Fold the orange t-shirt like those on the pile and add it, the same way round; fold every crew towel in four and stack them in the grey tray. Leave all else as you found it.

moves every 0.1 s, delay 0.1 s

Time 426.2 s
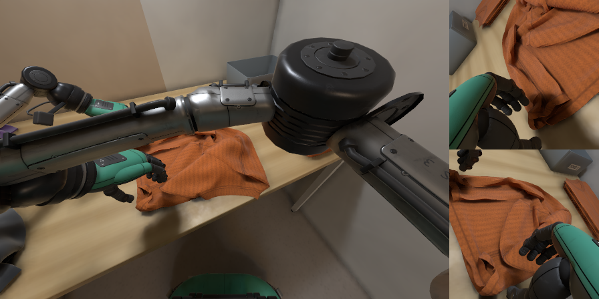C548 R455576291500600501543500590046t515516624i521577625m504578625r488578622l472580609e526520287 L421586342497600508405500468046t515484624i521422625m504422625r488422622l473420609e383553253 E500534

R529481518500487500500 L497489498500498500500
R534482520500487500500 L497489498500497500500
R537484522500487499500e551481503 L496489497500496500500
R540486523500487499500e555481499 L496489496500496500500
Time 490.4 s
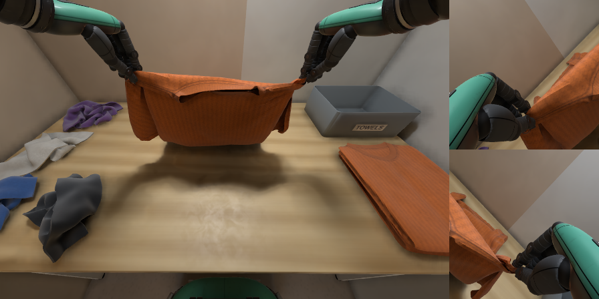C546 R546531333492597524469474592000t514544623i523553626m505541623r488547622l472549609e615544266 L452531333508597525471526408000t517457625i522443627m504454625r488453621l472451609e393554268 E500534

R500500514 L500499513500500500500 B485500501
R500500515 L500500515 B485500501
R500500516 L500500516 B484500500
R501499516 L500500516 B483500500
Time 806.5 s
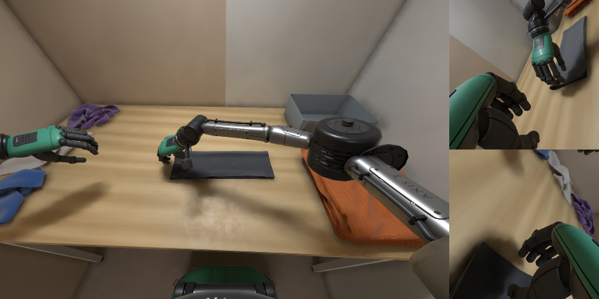C547 R453615339495597522400495500040t515519624i521574625m504575625r487575621l472577610e554551298 L398586322528589535419542459030t515476624i521431625m504431625r487430622l472428609e373526220 E500540

hold
R501503500
R501507501
R501511500
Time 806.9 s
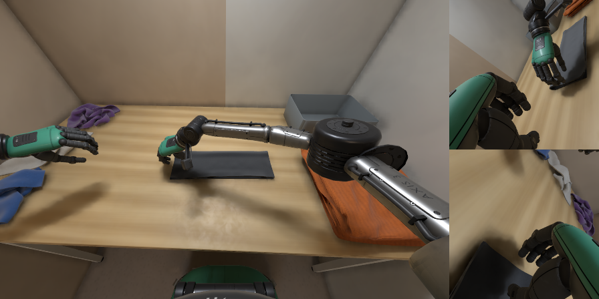C547 R453615339495597522400495500040t515519624i521574625m504575625r487575621l472577610e554551298 L398586322528589535419542459030t515476624i521431625m504431625r487430622l472428609e373526220 E500540

R501512500
R502511499
R501509500
R501505500
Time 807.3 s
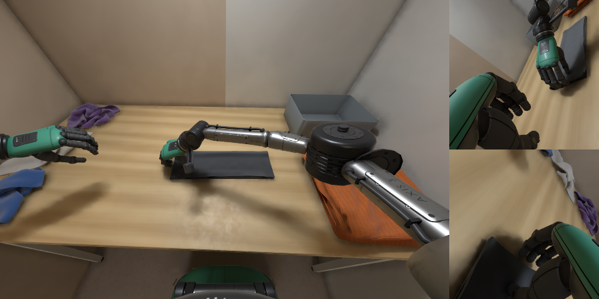C547 R453620339495597522400495500039t515520624i521574625m504575625r487575621l472577610e554554297 L398586322528589535419542459030t515476624i521431625m504431625r487430622l472428609e373526220 E500540

R501504500
hold
Rt501499501
hold
Rt501502501i500499501m500497500r500498500l500498500
R502504501t501504500i500496500m500495500r500496500l500496500
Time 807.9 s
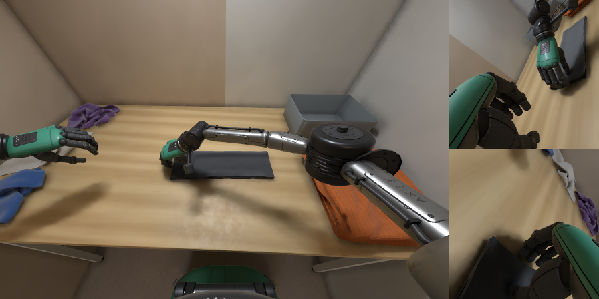C547 R453620339496597522400496500039t514520624i521574625m504575625r487575621l472577610e553554297 L398586322528589536419542459030t515476624i521431625m504431625r487430622l472428609e373526220 E500540

R503504501t501505500i500496500r500496500
R503504501t501505500i500495500m500495500r500496500l501496500
R503504500i500496500m500495500r500496500l501495500
R503504500t501504500i500496500m500495500r500496500l500495500
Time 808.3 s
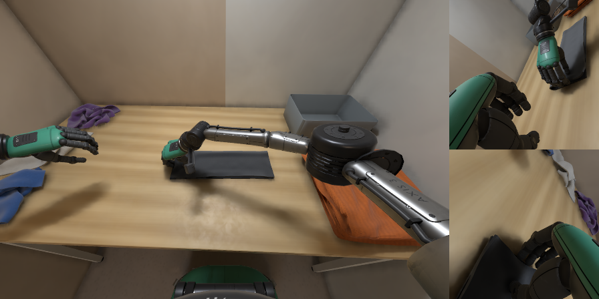C547 R454620340496597522400496500031t514524624i521570625m504569625r487571621l472573610e554554297 L398586322528589536419542459030t515476624i521431625m504431625r487430622l472428609e373526220 E500540

R503504501t501504500i500495500m500495500r500496500l500495500
R503504501500500501500t501504500i500495500m500495500r500496500l500495500
R503504501t501504500i500495500m500495500r500496500l500494500
R503504500t501504500i500495500m500495500r500496500l500494500
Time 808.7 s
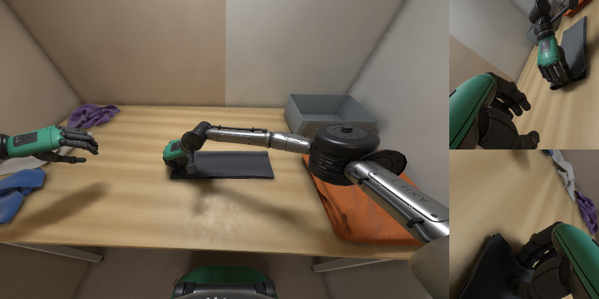C547 R455620340495597523400495500020t514528624i521564625m504562625r487565621l472565610e555554297 L398586322528589536419542459030t515476624i521431625m504431625r487430622l472428609e373526220 E500540

R503504500t501504500i500495500m500495500r500496500l500494500
R503504500t501504500i500495500m500495500r500496500l500494500
R503504500t501504500i500494500m500495500r500496500l500494500
R504504500i500494500m500495500r500496500l500494500
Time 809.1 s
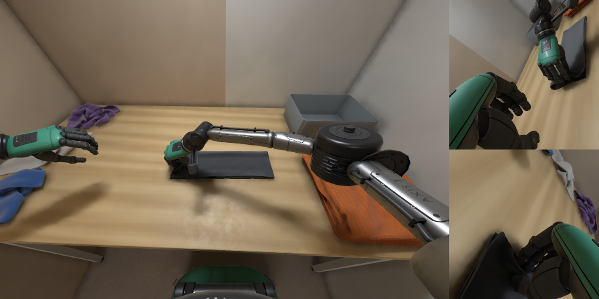C547 R456620339495597523400495500010t514532624i521559626m504556625r487560621l472557610e557554297 L398586322528589536419542459030t515476624i521431625m504431625r487430622l472428609e373526220 E500540

R504504501t501504500i500493499m500495500r500496500l500494499
R504504501t501504501i500491499m500494500r500496500l500494499
Rt501504500i500491498m500494499r500496500
R503504500t501506500r500495500
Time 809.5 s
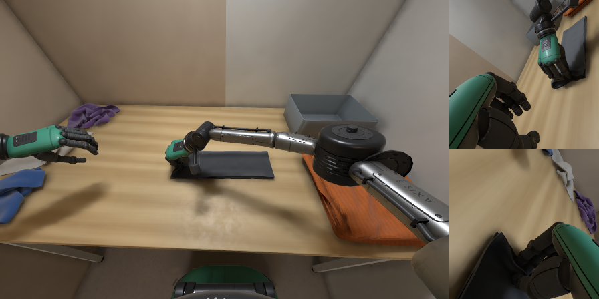C547 R457620340495597523400495500004t514535624i521555627m504552626r487556621l472551609e558554297 L398586322528589536419542459030t515476624i521431625m504431625r487430622l472428609e373526220 E500540

Rt501504499i499495498m500497498r500494500
Rt503520493i498487495m501492496r500494500
Rt505535483i497478490m501487493
Rt508544474i497472486m501484491
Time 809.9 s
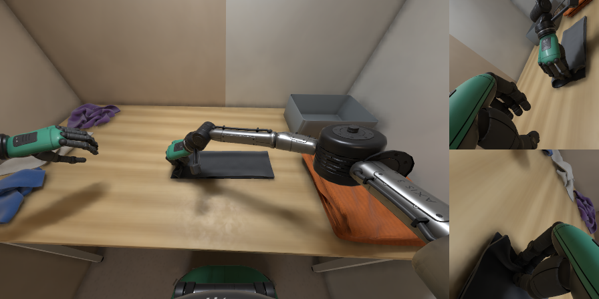C547 R457620339495597523400495500001t514536625i521553626m504552627r487548622l472549609e558554297 L398586322528589536419542459030t515476624i521431625m504431625r487430622l472428609e373526220 E500540

hold
hold
hold
hold
R500502500499500499500
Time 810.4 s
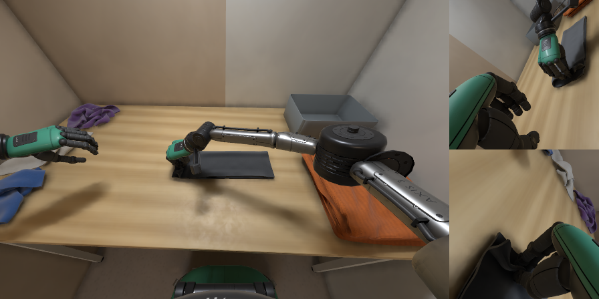C547 R458620340495597523400495500000t515539624i522552626m505551627r487547621l472549609e558554297 L398586322528589536419542459030t515476624i521431625m504431625r487430622l472428609e373526220 E500540

R500500500498500498500t505534481i498480490m499490493r500504501l499504501
R498498500497500497500t502510495i499501499m499506499r500512501l498515502
R497496500496501496500t501486500i500518499m500518499r499522501l499522501
R495495500495501496500t501479501i501522499m501522499r500523500l502519500
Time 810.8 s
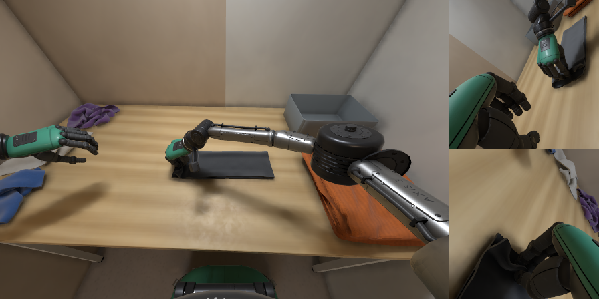C547 R457619339498598520400498500001t514539623i521556626m503555626r487555622l470558610e557554297 L398586322528589535419542459030t515476624i521431625m504431625r487430622l472428609e373526220 E500540

R494495500494501496500t501475501i500521498m501519499r501515499l502514499
R494497500494501496500t500487501i500510500m500509500r501509499l501509499
R494498500495500496500t500497500i500502500
R495499500495500496500r500502500
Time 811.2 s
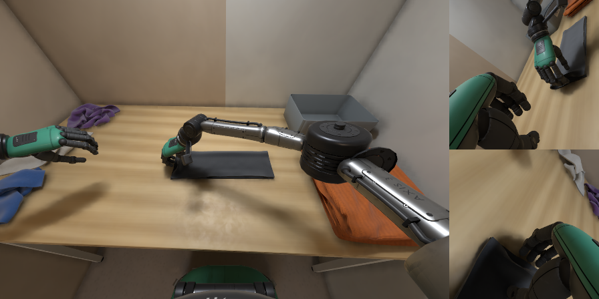C547 R455618339504599512400504501045t515516624i521577625m504576625r488575622l472576609e551552297 L398586322528589535419542459030t515476624i521431625m504431625r487430622l472428609e373526220 E500540

R495499500495501497500i500498500
R496499500496501497500l501500500
R497499500497500498500
hold
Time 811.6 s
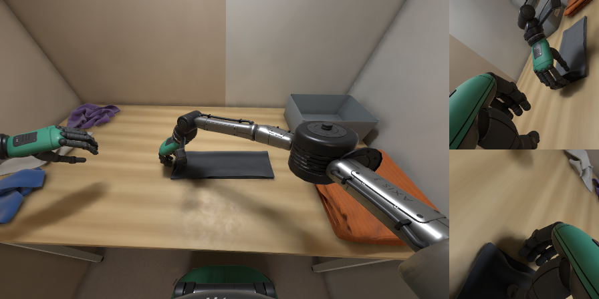C547 R454618339508599506400508502042t515518624i521575625m504576625r488576622l472578609e545552297 L398586322528589535419542459030t515476624i521431625m504431625r487430622l472428609e373526220 E500540

hold
hold
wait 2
R500502500
R501505500
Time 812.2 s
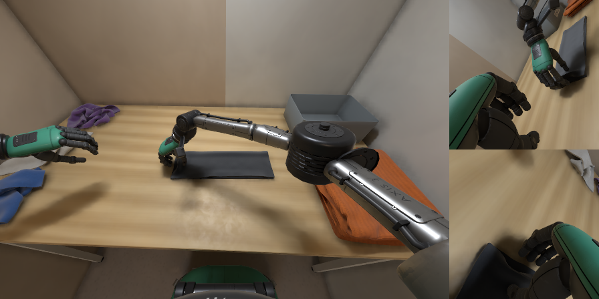C547 R453618339509599505400509501042t515518624i521575625m504576625r488576622l473578609e543552296 L398586322528589535419542459030t515476624i521431625m504431625r487430622l472428609e373526220 E500540

R501507500
R502506500
R501504499
hold
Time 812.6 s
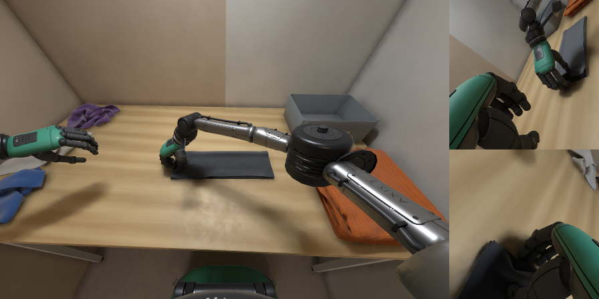C547 R454620339509599505400509501042t515518624i521575625m504576625r488576622l473578609e543553296 L398586322528589535419542459030t515476624i521431625m504431625r487430622l472428609e373526220 E500540

R500501500
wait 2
R502501500t500502500i500498500m500497500r500497500l500498500e502497501
R503501500t500504500i500496500m500495500r500495500l500496500
R504501500m500495500r500495500l500496500
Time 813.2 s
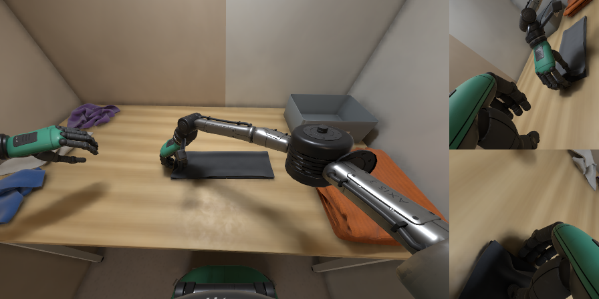C547 R454620339509599505400509501042t515518624i521575625m504576625r488576622l473578609e543553296 L398586322528589535419542459030t515476624i521431625m504431625r487430622l472428609e373526220 E500540

R503501500t500504500i500496500m500495500r500495500l500495500
R503501500i500496500m500495500r500495500l500495500
R504501500t500503500i500496500m500495500r500495500l500495500
R504501500t500503500i500496500m500495500r500495500l500495500
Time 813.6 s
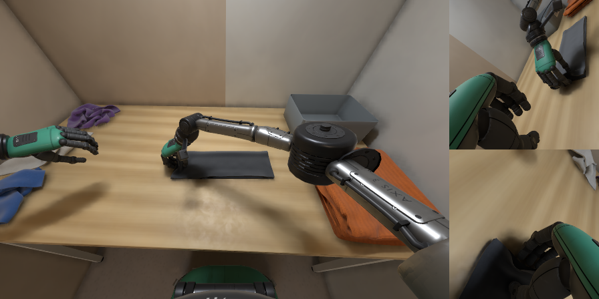C547 R455620339509599505400509501031t515523624i521570625m504569626r488569622l473571609e545553297 L398586322528589535419542459030t515476624i521431625m504431625r487430622l472428609e373526220 E500540

R504502500t500503500i500496500m500494499r500495500l500495500
R504502500t500503501i500496500m500494500r500495500l500495500
R504502500t500503501i500495500m500495500r500495500l500495500
R504502500t500503500i500495500m500495500r500495500l500495500
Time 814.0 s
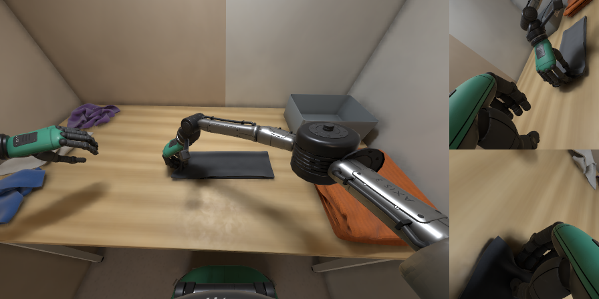C547 R456620339509599505400509501021t515527624i521565625m504562625r488562622l472565609e546553297 L398586322528589535419542459030t515476624i521431625m504431625r487430622l472428609e373526220 E500540

R504502500t500504500i500495500m500494500r500495500l500495500
R504503500t500504500i500495500m500494500r500495500l500495500
R504503500i500494500m500494500r500495500l500495500
R505503500t500504500i500494500m500493499r500495500l500494500
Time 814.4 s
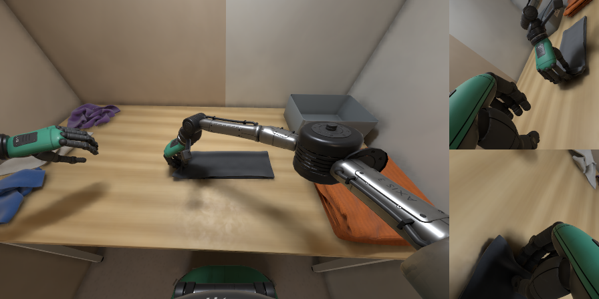C547 R457620339509599505400509501012t515532624i521560626m504557626r488556622l472559609e547553297 L398586322528589535419542459030t515476624i521431625m504431625r487430622l472428609e373526220 E500540

R505503501t501505500i500493499m500493499r500495500l500494500
R504503501t501505500i500492499m500493499r500495500l500494500
Rt501504500i500492499m500493499r500495500
Rt501503499i500494499m500496498
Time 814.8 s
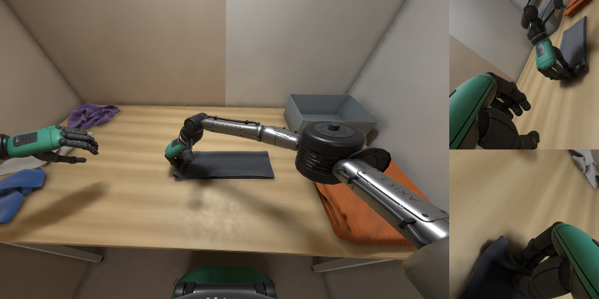C547 R458620339509599505400509501006t514534625i521556626m504553627r488551622l472552610e549553297 L398586322528589536419542459030t515476624i521431625m504431625r487430622l472428609e373526220 E500540

Rt503520493i499488495m501491495
Rt505537484i498480491m502487493
Rt507547474i497475486m502484491
hold
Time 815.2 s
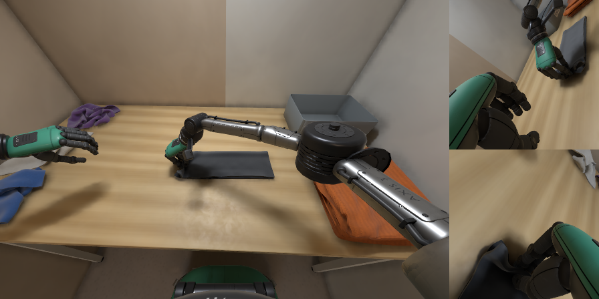C547 R458620339509600505400509501002t514534625i521551626m504551627r488547622l472550609e549553297 L398586322528589536419542459030t515476624i521431625m504431625r487430622l472428609e373526220 E500540

hold
hold
Ri497475487m501482490
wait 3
R501502500
R501500500
R501497500500500501500
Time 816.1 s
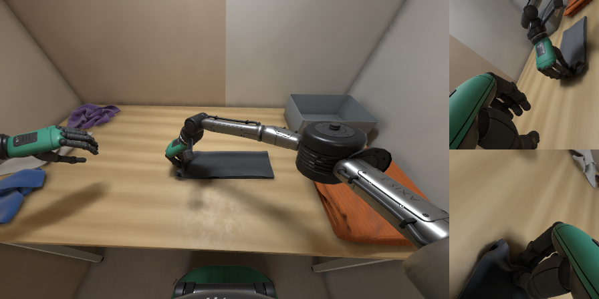C547 R459620339509599505400509501001t515537624i522552626m504553627r488547622l472550609e549553297 L398586322528589536419542459030t515476624i521431625m504431625r487430622l472428609e373526220 E500540

R502493500
R503488499500500502500
R504484500500500503500
R505481500500500503500
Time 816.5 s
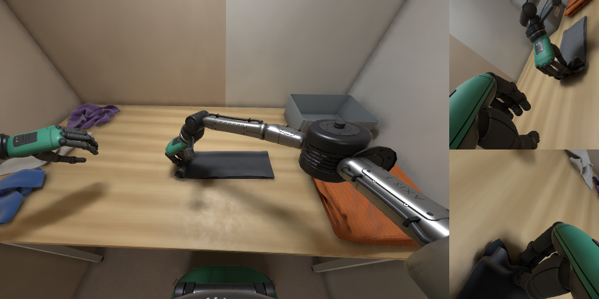C547 R459617339507600505400507501000t515537624i522552626m504553628r487547622l472550609e551552298 L398586322528589535419542459030t515476624i521431625m504431625r487430622l472428609e373526220 E500540

R507480500500500503500
R509481500500499503500e515491502
R511481500500499503500
R512481500499499504500
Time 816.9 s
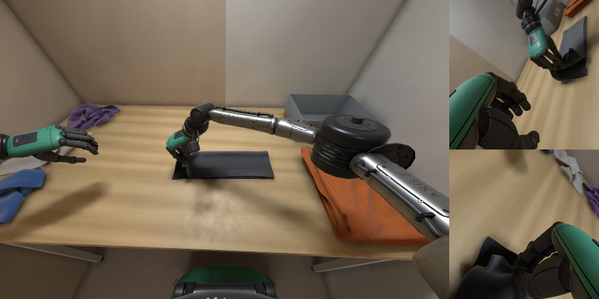C547 R462610339503600506400503501000t515537624i522552626m504553628r487547622l472550609e557549298 L398586322528589535419542459030t515476624i521431625m504431625r487430622l472428609e373526220 E500540

R514482500499499504500
R516483501500499503500
R517484500500499503500
R517485500500500504500
